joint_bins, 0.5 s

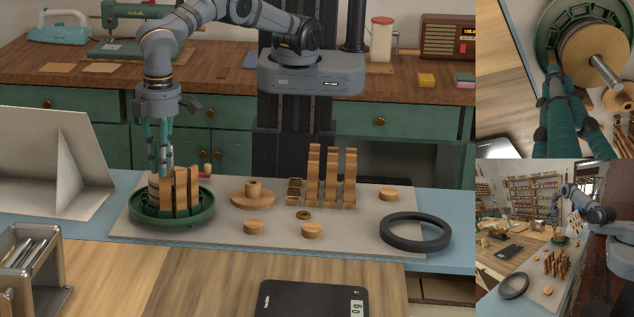R joints -4 39 57 52 -24 84 2, 621 -270 157, 0 0 -100, -87 -48 0, 14. Torso joints 855. Camera 2239 97 894, -91 -11 -40, -12 99 1

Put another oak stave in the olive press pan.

125 132 132 131 131 120 130 17 128
